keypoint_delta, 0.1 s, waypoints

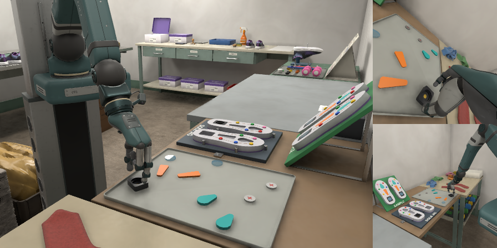R -113 346 636, -6 100 -4, 60 0 -80, 34, tips 15 13 124, 15 81 125, 6 43 74. Camera 388, 0 34 94, 100 0 0

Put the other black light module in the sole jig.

R500500500501500497496500504t500500500i500500500m500500500
